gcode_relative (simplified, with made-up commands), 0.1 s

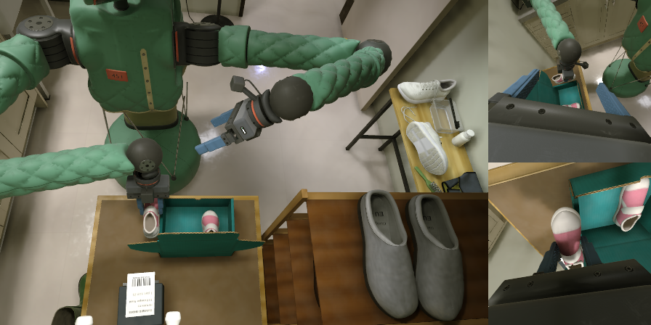R 607 56 161, 40 -2 -91, 5 100 0, 42. L 531 217 459, -1 -76 -65, -82 38 -43, 110. Base. Camera 910 151 1133, -40 18 -90, 13 98 14

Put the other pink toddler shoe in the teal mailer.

T1 G91 G1 X-1.0 Y13.7 Z0.4 A0.0 B0.1 C-0.3 S32.3
